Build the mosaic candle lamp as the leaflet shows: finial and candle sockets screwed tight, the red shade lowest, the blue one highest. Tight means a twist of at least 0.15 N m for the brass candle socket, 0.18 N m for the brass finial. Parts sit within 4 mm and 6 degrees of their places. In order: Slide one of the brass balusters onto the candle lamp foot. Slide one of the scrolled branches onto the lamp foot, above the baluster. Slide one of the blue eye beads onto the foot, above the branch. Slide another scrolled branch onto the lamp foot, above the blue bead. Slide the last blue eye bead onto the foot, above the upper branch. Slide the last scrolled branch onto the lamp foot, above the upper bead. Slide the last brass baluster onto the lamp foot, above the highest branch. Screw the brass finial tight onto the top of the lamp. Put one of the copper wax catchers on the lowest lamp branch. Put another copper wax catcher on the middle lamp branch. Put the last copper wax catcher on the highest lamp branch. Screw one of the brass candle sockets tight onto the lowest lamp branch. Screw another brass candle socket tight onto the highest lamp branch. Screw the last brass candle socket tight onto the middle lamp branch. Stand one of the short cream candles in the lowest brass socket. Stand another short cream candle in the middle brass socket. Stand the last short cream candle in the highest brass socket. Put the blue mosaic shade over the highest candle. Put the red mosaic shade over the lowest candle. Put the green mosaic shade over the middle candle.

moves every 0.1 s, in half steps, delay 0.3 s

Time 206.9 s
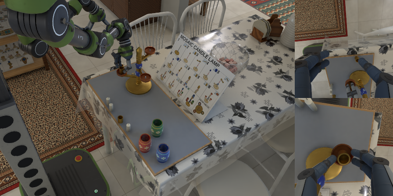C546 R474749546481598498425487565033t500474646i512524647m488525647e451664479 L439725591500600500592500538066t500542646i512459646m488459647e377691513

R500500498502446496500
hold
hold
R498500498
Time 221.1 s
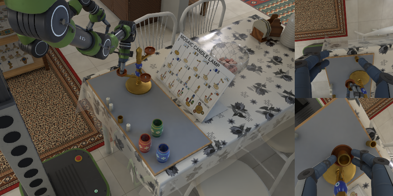C546 R473749546484598511485487598033t500474646i512525646m488525647e455664478 L439725591500600500592500538066t500542646i512459646m488459647e377691513

R498500502501362496500
R498502502501362496500
R498502502502368498500
R500502500502408498500
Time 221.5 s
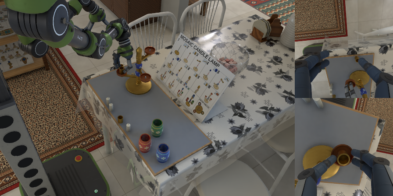C546 R474749546481598495417487554033t500474646i512525646m488525647e450664479 L439725591500600500592500538066t500542646i512459646m488459647e377691513

hold
R500500498502486498500
hold
hold
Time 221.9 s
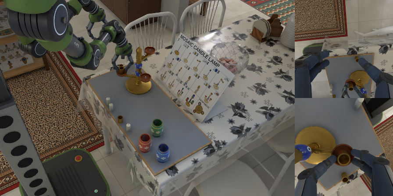C546 R474749546490598484402488488033t500474646i512525646m488525647e445672471 L439725591500600500592500538066t500542646i512459646m488459647e377691513

hold
Rt500505500i500496500m500496500
Rt500506500i500495500m500495500
Rt500506500m500495500
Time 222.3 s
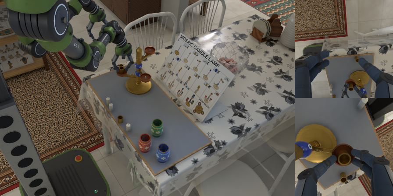C546 R474750546490598484402488485033t500475646i512525646m488525647e445673469 L439725591500600500592500538066t500542646i512459646m488459647e378691513

Rt500506500i500495500m500495500
Rt500501499i500495500m500495500
Rt500500499i500495500m500495500
Ri500501500m500495500
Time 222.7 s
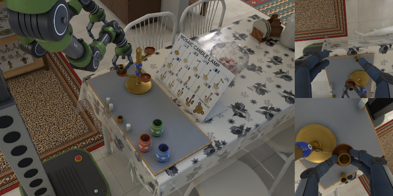C546 R474750546490598485402488485024t500479646i512520646m488520647e445673469 L439725591500600500592500538066t500542646i512459646m488459647e377691513

R499498496500504500500t500502500i500499500m500499500
R501498496500532500500t500511497i500493498m500494498
R501498496500564500500t500519493i500486495m500489495
R501498494500598500500t500516494i500489496m500490496
